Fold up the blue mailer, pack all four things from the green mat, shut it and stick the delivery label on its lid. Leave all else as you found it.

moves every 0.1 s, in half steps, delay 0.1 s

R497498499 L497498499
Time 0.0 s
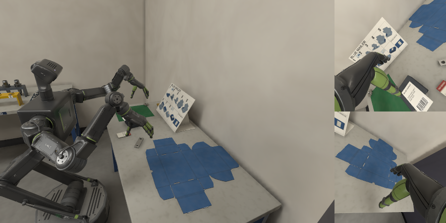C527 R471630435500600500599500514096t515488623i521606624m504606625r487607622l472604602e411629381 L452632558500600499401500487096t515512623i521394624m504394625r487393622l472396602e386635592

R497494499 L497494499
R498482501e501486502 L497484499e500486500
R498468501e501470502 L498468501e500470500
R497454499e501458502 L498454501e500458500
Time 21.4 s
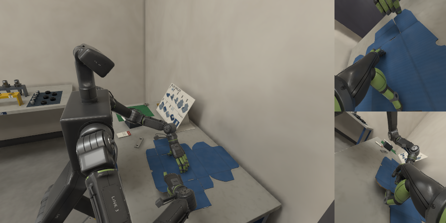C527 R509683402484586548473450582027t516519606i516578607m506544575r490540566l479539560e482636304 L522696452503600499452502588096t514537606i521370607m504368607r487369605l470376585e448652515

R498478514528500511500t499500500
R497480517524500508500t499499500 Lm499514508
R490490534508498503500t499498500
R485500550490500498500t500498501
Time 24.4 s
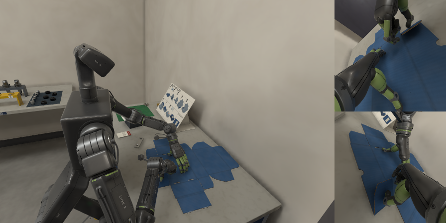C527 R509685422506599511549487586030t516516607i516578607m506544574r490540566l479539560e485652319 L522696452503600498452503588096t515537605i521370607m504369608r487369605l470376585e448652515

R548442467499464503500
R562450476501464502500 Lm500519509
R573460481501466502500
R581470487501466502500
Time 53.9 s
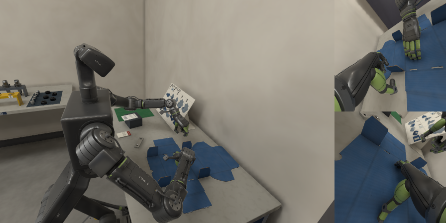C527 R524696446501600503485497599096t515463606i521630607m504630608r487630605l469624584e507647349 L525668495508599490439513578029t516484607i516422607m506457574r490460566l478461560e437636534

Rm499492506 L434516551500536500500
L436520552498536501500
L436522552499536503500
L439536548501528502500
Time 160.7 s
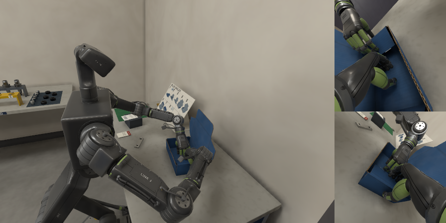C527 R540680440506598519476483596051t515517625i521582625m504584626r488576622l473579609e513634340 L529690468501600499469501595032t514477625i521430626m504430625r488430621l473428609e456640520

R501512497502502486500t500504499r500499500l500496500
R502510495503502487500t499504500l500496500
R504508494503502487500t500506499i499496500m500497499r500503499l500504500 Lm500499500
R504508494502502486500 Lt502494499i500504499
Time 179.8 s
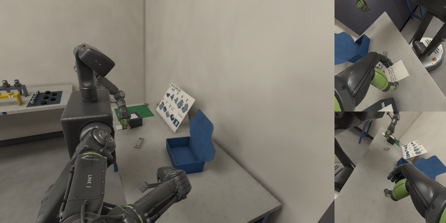C527 R503654375496598517477483596031t515524624i521570625m504570625r488570622l472572609e468592289 L428674522501600498451502587054t515490624i523421626m506420625r490459558l478459553e368576531

hold
L501500502
L503492501
L508456498
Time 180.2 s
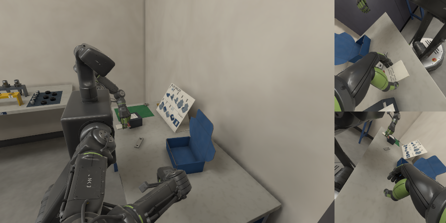C527 R503654375496598517477483596031t515524624i521570625m504570625r488570622l472572609e468592289 L429673522501600498451502587054t515490624i523421626m506420625r490458557l478459552e367575531

L521422497500502500500e489468478
L553430489501504502500
L587460482501506502500
L607486481500508500500
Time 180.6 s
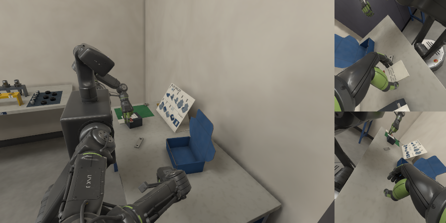C527 R503654375496598517477483596031t515524624i521570625m504570625r488570622l472572609e468592289 L439661520501600499454501589054t515490624i523421626m506420625r490458557l478459552e370574532

L610498483499508498500
L607500483499506498500
L606500479500506500500
L606500479500506500500
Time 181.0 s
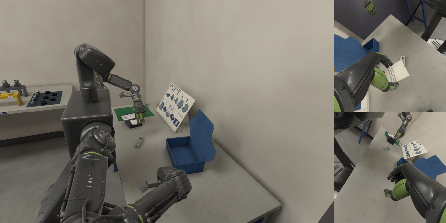C527 R503654375496599517477483596031t515524624i521570625m504570625r488570622l472572609e468592289 L462660516500600498459502591054t515490624i523421626m506420625r490458557l478459552e384591543

L607498478499506498500
L607498478501506497500t499492499r499499500
L606500479502506499500
L606500479500506500500
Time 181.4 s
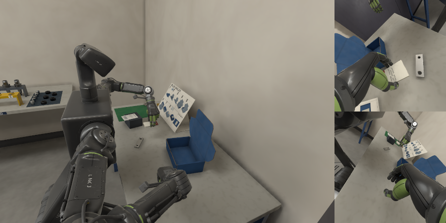C527 R503654375496599517477483596031t515524624i521570625m504570625r488570622l472572609e468592289 L485660511500600498464502593054t514490624i523421626m506420626r490458558l478459552e405614546

L606498479500508500500
R500498500 L605498477502508499500
L603498478502506499500
L601498474501506497500e608512466
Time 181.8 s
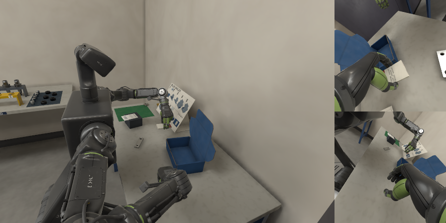C527 R503654375496599517478483596031t515524624i521570625m504570625r488570622l472572609e468592289 L511660506500600498469502595054t514490624i523421626m506420626r490458558l478459552e431625541

L598500467501508497500
L583498448501508497500
L566498427501506497500t501492500i500504499
L547498410501504497500
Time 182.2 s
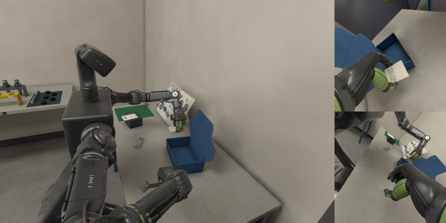C527 R503654375496598517478483596031t515524624i521570625m504570625r488570622l472572609e468592289 L528660493500600498474502597054t514490624i524421625m506420626r490458558l478459552e451626532

L531498400499504498500
L525498396
L525498396e546502462
L525498396
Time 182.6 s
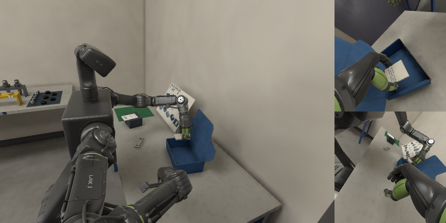C527 R503654375496598517478483596031t515524624i521570625m504570625r488570622l472572609e468592289 L533661473500600498476502597054t514490624i524421625m506420626r490458558l478459552e461628523

L522504400
L518530420
L510556444
L505544473
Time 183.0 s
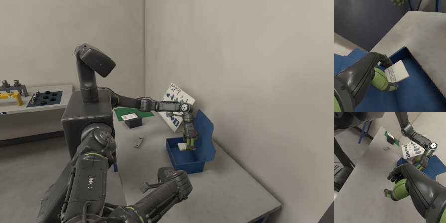C527 R503654375496598517478483596031t515524624i521570625m504570625r488570622l472572609e468592289 L537667456500600498476502597054t514490624i524421625m506420626r490458558l478459552e468631514

L498514492
L496498502
hold
hold
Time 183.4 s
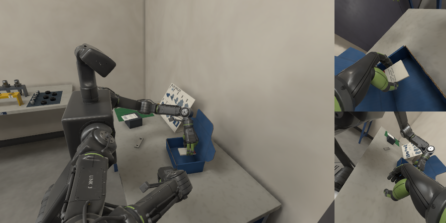C527 R503654375496598517477483596031t515524624i521570625m504570625r488570622l472572609e468592289 L538669454501600498476502597054t515490624i524421625m506420626r490458558l478459552e468632513

hold
L496498502
Lt502491500
hold
L496496502
hold
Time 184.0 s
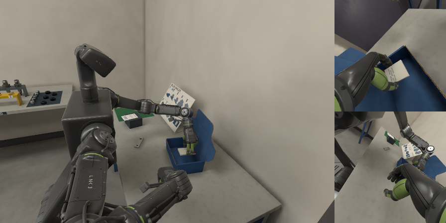C527 R503654375496598517478483596031t515524624i521570625m504570625r488570622l472572609e468592289 L537669455501600498475502597054t516490624i524421625m506420626r490458558l478459552e468632513

hold
L495530498
L491564495502502499500
L489580496t499492499m500504499
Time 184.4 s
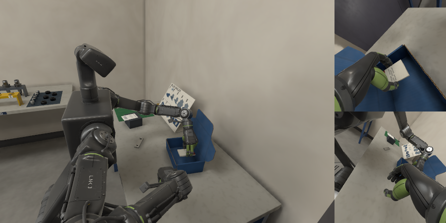C527 R503654375496598517478483596031t515524624i521570625m504570625r488570622l472572609e468592289 L537676454500600498476502597054t516490625i524421625m506420626r490458558l478459552e467635512

L493572499
L496552500500500500500
L498530501
L498518501
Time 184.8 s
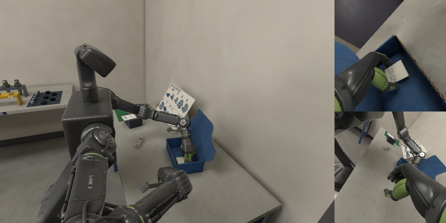C527 R503654375496598517478483596031t515524624i521570625m504570625r488570622l472572609e468592289 L536689454500600498476502597054t515490624i524421625m506421625r490458558l478459552e465640510

L496516502
hold
L498502501
hold
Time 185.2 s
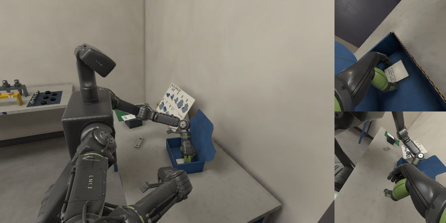C527 R503654375496598517478483596031t515524624i521570625m504570625r488570622l472572609e468592289 L536690454500600499476501597055t515491624i524421625m506420625r490458558l478459552e465641509

hold
L498498501t500493500i500503500m500503499
L498496501t500498500i500501500m500501500
Lt500501500i500499500m500499500
Lt500503500i500497500m500497500
L496496502t500505500i500495500m500495500
Lt500506500i500492500m500492500r500502503l500501502
Lt500502500m500494500r500502504l501503503
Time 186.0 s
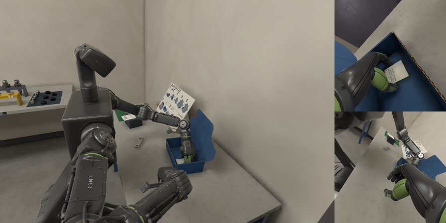C527 R503654375496598517478483596031t515524624i521570625m504570625r488570622l472572609e468592289 L536690454501600498476502597065t515495624i524416625m506415625r490458558l478459553e465641509

L498498501r501502504l501502504
L498490501t500493500i500506500m500505500r500500506l501501506
L498454501i500506500m500505500r500500505e508478512
L498416501t500494500i500505500m500505500e514462520
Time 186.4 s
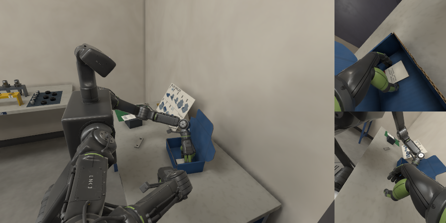C527 R503654375496598517478483596031t515524624i521570625m504570625r488570622l472572609e468592289 L536686454500600498476502597060t515491624i524417625m506416625r490460565l479461559e465639511

L499396503t500495500i500504500m500505500
L494396505t500495500m500502500l500500499
L475410521t501484499i499509500m500508499r500500498l500500498
L453432536500498500500t500495500i500503500m500503500r500500499l500500499
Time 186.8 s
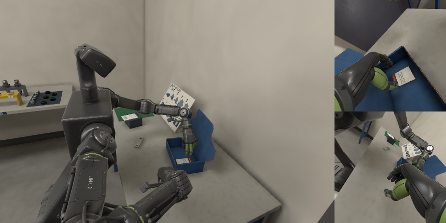C527 R503654375496598517478483596031t515524624i521570625m504570625r488570622l472572609e468592289 L534665455501600499476502597047t515483624i524422625m506421625r490460566l479461559e466631516

L435464550498486501500t500502500i500499500m501500500r500500501l500500501
L430488557496474502500m500497500r500500501
L428502558496466504500i500497500m500498500
L431502554496464504500
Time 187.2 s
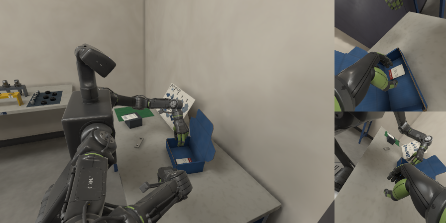C527 R503654375496598517477483596031t515524624i521570625m504570625r488570622l472572609e468592289 L520661467500600497460503592049t515485624i524421625m506421625r490460566l478461560e451631530

L432502552496464502500e406490553
L433502553496466502500e403482548
L430504553497466504500e401478543
L431506550497464504500
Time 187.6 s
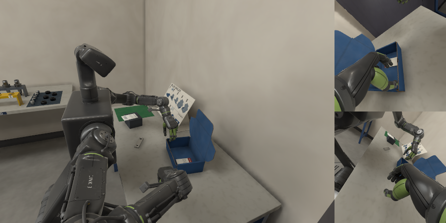C527 R503654375496598517478483596031t515524624i521570625m504570625r488570622l472572609e468592289 L506662478500600494437504578049t515485624i524421625m506421625r490460566l478461560e430628540

L429508546495464503500
L426508544496464502500
L423512538497464504500
L423514534496464502500
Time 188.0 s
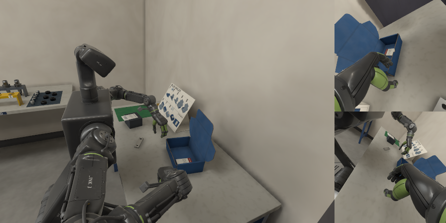C527 R503654375496598517477483596031t515524624i521570625m504570625r488570622l472572609e468592289 L490665488500600491418505558049t515485624i524421625m506421625r490460566l478461560e407619546

L427516536496466502500
L430516539497466504500
L431516541497464504500
L427514538496466502500
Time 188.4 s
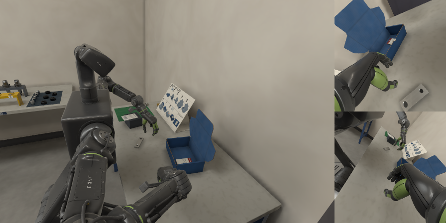C527 R503654375496598517478483596031t515524624i521570625m504570625r488570622l472572609e468592289 L475668496501599489406505534049t515485624i524421625m506421625r490460566l478461560e389599545

L416516528496474502500
L413514514496482502500
L444508503
L479502499
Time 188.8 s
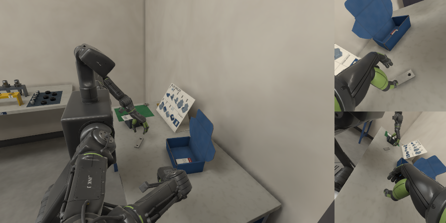C527 R503654375496598517477483596031t515524624i521570625m504570625r488570622l472572609e468592289 L459671500502599487402505520049t515485624i524421625m506421625r490460566l478461560e380581539

hold
hold
hold
hold
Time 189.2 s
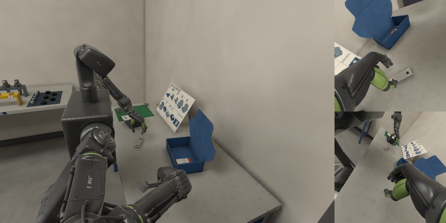C527 R503654375496598517477483596031t515524624i521570625m504570625r488570622l472572609e468592289 L459671500502599487402504520049t515485624i524421625m506421625r490460566l478461560e380581539

L503500501
hold
hold
hold
L500532500500496500500
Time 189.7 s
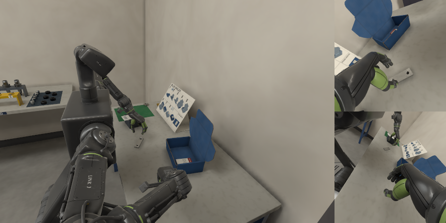C527 R503654375496598517477483596031t515524624i521570625m504570625r488570622l472572609e468592289 L459671500502599487402504520049t515485624i524421625m506421625r490460566l478461560e380581540

L500566500
L501580497500498500500
L500576500
L500556500
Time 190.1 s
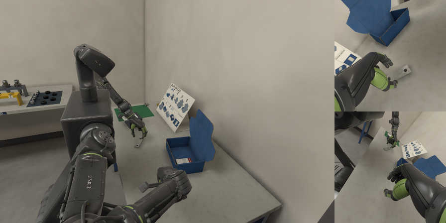C527 R503654375496598517477483596031t515524624i521570625m504570625r488570622l472572609e468592289 L459685500502599487402504518049t515485624i524421625m506421625r490460566l478461560e383595543

L499534498
L499514498
hold
hold
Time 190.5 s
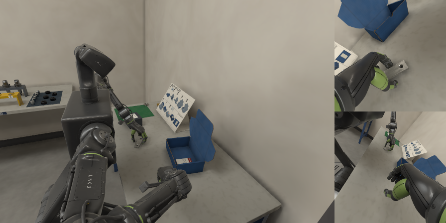C527 R503654375496598517477483596031t515524624i521570625m504570625r488570622l472572609e468592289 L459692499502599487402504518050t515485624i524421625m506421625r490460566l478461560e385598544

L501504502
L501506502500498500500
Lt500500501
hold
Lt501501501
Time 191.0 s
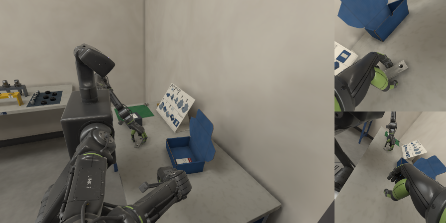C527 R503654375496598517477483596031t515524624i521570625m504570625r488570622l472572609e468592289 L459692499501599488402504517049t514485624i524421625m506421625r490460566l478461560e385598544

hold
Lt501496500i500505500m500505500
L502502504
L502498504t501495500i500505500m500505500
